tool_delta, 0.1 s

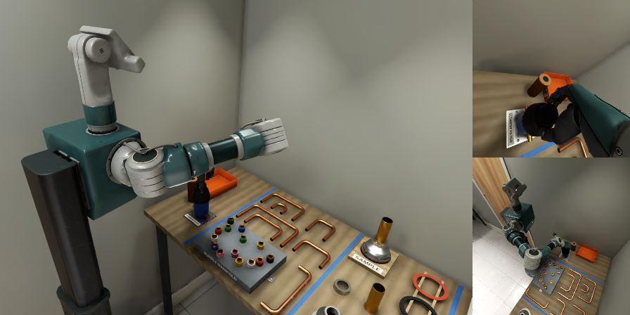R -114 705 1061, -1 100 -2, -12 2 99, 50, tips 15 14 124, 24 80 126, 6 78 126, -10 41 66, -21 39 60. Base. Camera 1711, 2 47 88, 100 -5 0

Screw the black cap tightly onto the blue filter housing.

R500500500500500501492t500504500i500495500m500494500r500500500l500500499 B500500500
